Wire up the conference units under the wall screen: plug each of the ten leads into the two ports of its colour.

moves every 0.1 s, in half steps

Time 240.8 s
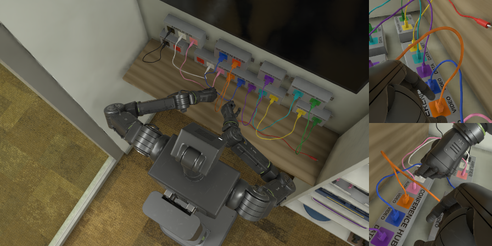C570 R536852397561548563428500570016t512519604i512559605m505537562r491534555l482533550e578854306 L510870425527558577406500533015t513480604i513442605m506463562r492466555l482467550e405836382

R507596399503512498500 L486518452502462499500t500498500i500502500
R516586405502516499500t500503500i500497500 L489518453500462500500t501492498i501507498m500500499r500500498l500500499
R531572414500524500500t501504500i501495499 L489518453500462500500t500500501i500500501m499500500r500499500l500500501
R548556425498534504500t500500501i500498500e496506422 L489520453501462502500t500494499i500505499m500500499r500500499l501500500
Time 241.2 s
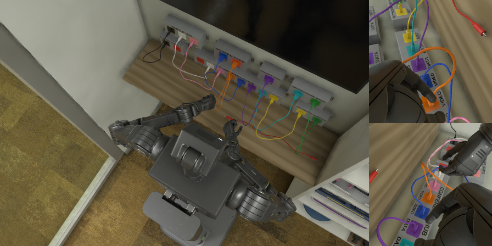C570 R539868381567547558435499576013t512521604i513557605m505537562r491534555l482533550e577859287 L507874418509558581401500511007t513474603i513446604m505463562r492466554l482467549e408849368

R561540436497542507500t500501500i500498500e483508428 L489520453501464502500t499503501i499497501m500500501r500500501l500500501
R569532440495546508500t501508498i501492498m500500499r500500499l500500499e465512425 L490520454501464502500
R573530443495548508500t500503500i500498500m500500501r500499500l500499500e447516420 L490520454501464502500
R574528442497548507500t500499500i500502500m500500501e436516420 L489520453500462500500
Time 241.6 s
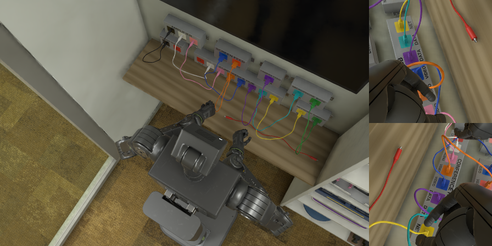C570 R553875368578552535459499591007t513525604i513553605m505537562r492534555l482533550e573860273 L504878409489558581401500486011t512477604i512444605m505463562r492466555l482467550e414858352

R574528442497548507500i499505501r500500501e430514426 L489520453500462500500
R574528442497548507500e424512435 L489518453503464501500
R574528444497548507500l500501500e420510444 L490518454503466501500
R566526451497544507500e420508455 L492514460503468501500
